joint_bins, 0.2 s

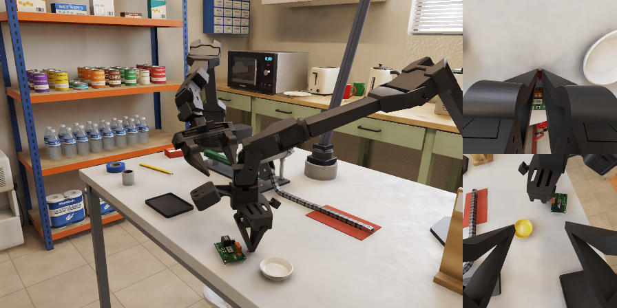R joints 44 32 73 42 45 122, 432 23 978, 7 72 -70, 98 -16 -7, 66. L joints 37 39 72 0 70 10, 471 165 862, -1 2 -100, 45 89 1, 5. Camera 915 603 1256, -63 -71 -31, -75 66 2

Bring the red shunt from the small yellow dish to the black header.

128 128 128 128 128 128 255 128 126 128 128 130 168 3
